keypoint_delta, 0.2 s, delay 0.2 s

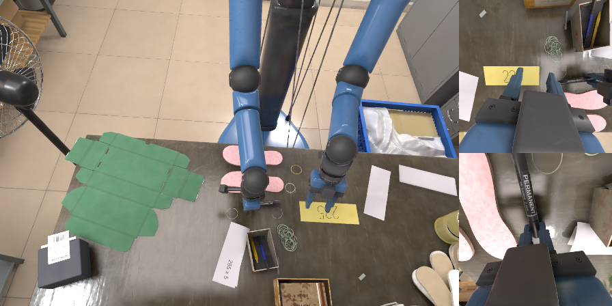R 106 955 305, 0 100 0, 10 0 -100, 18. L 314 828 267, -3 93 -37, -97 6 22, 50. Base. Camera 973, 4 88 47, 100 -5 0

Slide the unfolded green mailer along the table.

R498469500499500530504499470 L431482487492497502481504499 B500500500
